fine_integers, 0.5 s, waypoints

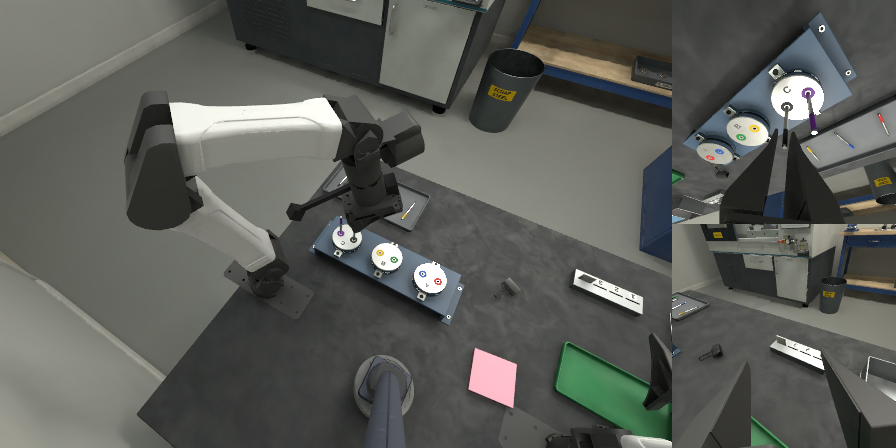R 283 -368 128, 80 53 -27, 58 -81 14, 75. L 219 178 111, 15 -20 -97, 79 61 0, 14. Camera -99 36 633, 48 28 -83, 51 -86 0
28345,-36842,12777,-21633,-8225,-17110,7500,21942,17828,11124,12866,26155,-1655,1398

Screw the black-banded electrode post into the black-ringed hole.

28334,-36871,12769,-21647,-8219,-17112,7500,21937,17809,11170,-1346,28853,286,1398
